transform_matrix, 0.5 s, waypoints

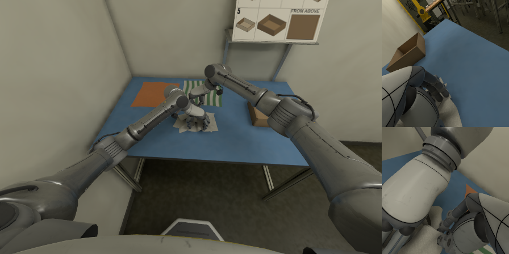R 722 28 874, -2 0 -100, 0 100 0, 0, tips 18 47 132, 26 59 136, 6 43 131, -11 51 132. L 623 16 827, 0 0 -100, -9 100 0, 60, tips 12 -13 134, 25 -89 135, 7 -89 135, -11 -90 131. Base. Head 5 50. Camera 134 7 1415, 64 6 -77, 9 -100 0
right matrix: -1.000 -0.005 -0.020 0.722 -0.005 1.000 -0.002 0.028 0.020 -0.002 -1.000 0.874; gripper: 0.000; thumb: 0.018 0.047 0.132; index: 0.026 0.059 0.136; middle: 0.006 0.043 0.131; ring: -0.011 0.051 0.132
left matrix: -0.996 -0.091 0.002 0.623 -0.091 0.996 0.002 0.016 -0.002 0.002 -1.000 0.827; gripper: 0.060; thumb: 0.012 -0.013 0.134; index: 0.025 -0.089 0.135; middle: 0.007 -0.089 0.135; ring: -0.011 -0.090 0.131
base: 0.000 0.000 0.000
head: 0.086 0.871

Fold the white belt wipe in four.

right matrix: -1.000 -0.005 -0.021 0.722 -0.004 1.000 -0.002 0.028 0.021 -0.002 -1.000 0.874; thumb: 0.022 0.079 0.115; index: 0.020 0.035 0.125; middle: 0.005 0.040 0.129; ring: -0.011 0.052 0.132
left matrix: -0.996 -0.091 0.004 0.623 -0.091 0.996 0.002 0.016 -0.004 0.001 -1.000 0.815; middle: 0.007 -0.090 0.135
